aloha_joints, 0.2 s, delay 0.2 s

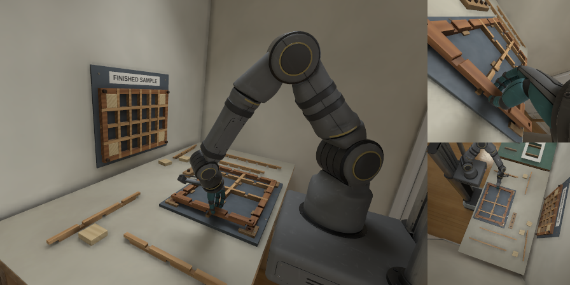R joints -35 35 -19 123 -32 45 136, 374 -13 846, -5 0 -100, -6 -100 0, 17, tips 13 25 104, 19 55 105, 5 55 104. Torso joints 582. Base. Camera 154 546 1236, 39 -88 -27, -90 -43 9
[-0.603, 0.608, -0.338, 2.138, -0.564, 0.793, 2.382, 0.21, 0.013, 0.025, 0.104, 0.019, 0.055, 0.105, 0.005, 0.055, 0.104, 0.582, 0.000, 0.000, 0.000]

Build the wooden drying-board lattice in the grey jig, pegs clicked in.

[-0.632, 0.626, -0.354, 2.169, -0.626, 0.722, 2.400, 0.03, 0.014, 0.038, 0.100, 0.019, 0.048, 0.103, 0.005, 0.049, 0.102, 0.582, 0.000, 0.000, 0.000]
